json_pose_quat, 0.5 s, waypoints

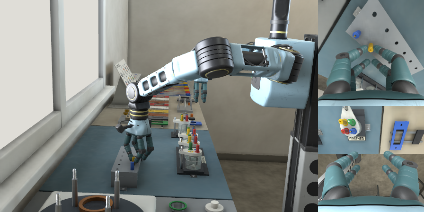R 320 -356 971, 0 0 -100, 9 -100 0, 55, tips 18 -35 131, 19 35 131, -19 36 131, -19 -35 131. L 514 242 879, 0 0 -100, 76 -64 0, 8, tips 19 12 130, 19 -13 131, -19 -9 130, -19 9 130. Base. Camera 325 1374 1313, 11 -97 -22, -99 -12 3
{"right": {"position": [0.320, -0.356, 0.971], "rotation": [0.001, -0.999, -0.047, 0.000], "gripper": 0.055, "thumb": [0.018, -0.035, 0.131], "index": [0.019, 0.035, 0.131], "middle": [-0.019, 0.036, 0.131], "ring": [-0.019, -0.035, 0.131]}, "left": {"position": [0.514, 0.242, 0.879], "rotation": [0.001, -0.907, -0.422, -0.001], "gripper": 0.008, "thumb": [0.019, 0.012, 0.130], "index": [0.019, -0.013, 0.131], "middle": [-0.019, -0.009, 0.130], "ring": [-0.019, 0.009, 0.130]}, "base": [0.000, 0.000, 0.000]}

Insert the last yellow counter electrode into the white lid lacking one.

{"right": {"position": [0.320, -0.357, 0.971], "rotation": [0.003, -0.999, -0.043, 0.001], "gripper": 0.054, "index": [0.019, 0.036, 0.131], "ring": [-0.019, -0.036, 0.131]}, "left": {"position": [0.498, 0.231, 0.958], "rotation": [0.002, -0.907, -0.422, 0.000], "gripper": 0.000, "thumb": [0.019, 0.007, 0.128], "index": [0.019, -0.006, 0.128], "middle": [-0.019, -0.005, 0.128], "ring": [-0.019, 0.005, 0.128]}, "base": [-0.001, 0.000, 0.000]}
